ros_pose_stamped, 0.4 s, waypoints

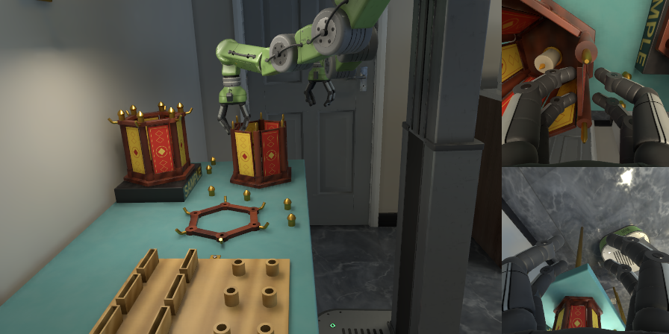R 152 -616 191, 0 0 -100, -90 43 0, 51, tips 18 -33 147, 18 33 147, -18 32 146, -18 -32 146. L 467 -240 171, 0 0 -100, 100 -1 0, 21, tips 18 18 146, 18 -19 147, -18 -18 147, -18 18 147. Base. Camera 264 1043 455, 12 -94 -31, -99 -10 -6
right_pose: {position: {x: 0.1522, y: -0.6156, z: 0.1911}, orientation: {x: -0.533, y: 0.846, z: -0.001, w: 0.001}}
right_gripper: {position: 0.0505}
right_thumb: {thumb_x: 0.0183, thumb_y: -0.0334, thumb_z: 0.1466}
right_index: {index_x: 0.0184, index_y: 0.0332, index_z: 0.1465}
right_middle: {middle_x: -0.0184, middle_y: 0.0325, middle_z: 0.1464}
right_ring: {ring_x: -0.0184, ring_y: -0.0324, ring_z: 0.1463}
left_pose: {position: {x: 0.4666, y: -0.2399, z: 0.1713}, orientation: {x: 0.711, y: 0.703, z: 0.001, w: 0.000}}
left_gripper: {position: 0.0208}
left_thumb: {thumb_x: 0.0184, thumb_y: 0.0183, thumb_z: 0.1464}
left_index: {index_x: 0.0184, index_y: -0.0185, index_z: 0.1467}
left_middle: {middle_x: -0.0184, middle_y: -0.0183, middle_z: 0.1467}
left_ring: {ring_x: -0.0184, ring_y: 0.0177, ring_z: 0.1470}
base: {forward: 0.0000, left: 0.0000, turn_left: 0.000}

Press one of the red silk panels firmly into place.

right_pose: {position: {x: 0.1522, y: -0.6157, z: 0.1911}, orientation: {x: -0.533, y: 0.846, z: -0.002, w: 0.000}}
right_thumb: {thumb_x: 0.0183, thumb_y: -0.0339, thumb_z: 0.1465}
right_index: {index_x: 0.0184, index_y: 0.0331, index_z: 0.1466}
right_middle: {middle_x: -0.0184, middle_y: 0.0324, middle_z: 0.1463}
right_ring: {ring_x: -0.0184, ring_y: -0.0328, ring_z: 0.1461}
left_pose: {position: {x: 0.4663, y: -0.2397, z: 0.2160}, orientation: {x: 0.711, y: 0.703, z: 0.001, w: 0.000}}
left_gripper: {position: 0.0209}
left_thumb: {thumb_x: 0.0184, thumb_y: 0.0184, thumb_z: 0.1464}
left_index: {index_x: 0.0184, index_y: -0.0189, index_z: 0.1469}
left_middle: {middle_x: -0.0184, middle_y: -0.0186, middle_z: 0.1468}
left_ring: {ring_x: -0.0184, ring_y: 0.0171, ring_z: 0.1469}
base: {forward: -0.0001, left: -0.0001, turn_left: 0.000}
